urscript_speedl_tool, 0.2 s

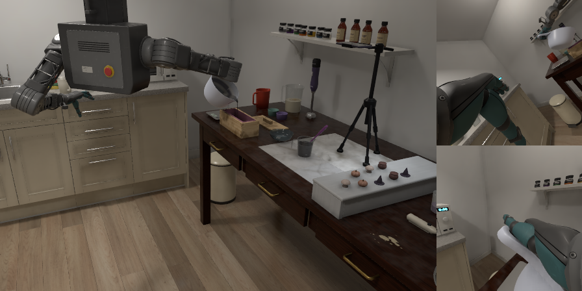R -54 449 2226, -31 74 59, 64 -29 71, 0, tips 65 97 78, 23 47 57, 5 45 55, -11 38 73. L -712 576 1944, 28 77 58, -43 64 -64, 96, tips 15 12 123, 21 -106 124, 4 -106 125, -13 -107 122. Base. Camera 1576, 0 38 93, 100 -1 0

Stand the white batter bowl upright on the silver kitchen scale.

speedl(in_tool([0.000, 0.000, 0.000, 0.00, 0.00, 0.00]), a=5) # right
rq_move(255) # right
set_thumb([0.000, 0.000, 0.000]) # right
set_index([0.000, 0.000, 0.000]) # right
set_middle([0.000, 0.000, 0.000]) # right
set_ring([0.000, 0.000, 0.000]) # right
speedl(in_tool([0.000, 0.000, 0.000, 0.00, 0.00, 0.00]), a=5) # left
rq_move(0) # left
set_thumb([0.000, 0.000, 0.000]) # left
set_index([0.000, 0.000, 0.000]) # left
set_middle([0.000, 0.000, 0.000]) # left
set_ring([0.000, 0.000, 0.000]) # left
set_base([0.000, 0.000, 0.00])
